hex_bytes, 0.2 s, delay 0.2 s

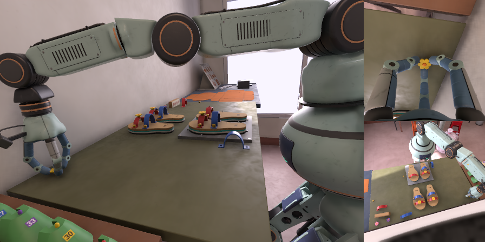R -356 234 432, 0 100 0, -73 0 68, 24, tips 0 -20 146, 18 10 146, -17 10 146. Base. Camera 254, -2 29 96, 100 8 0

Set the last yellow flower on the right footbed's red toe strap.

69C7C27967FF7FE876EFF800800800800800800800800800800800800
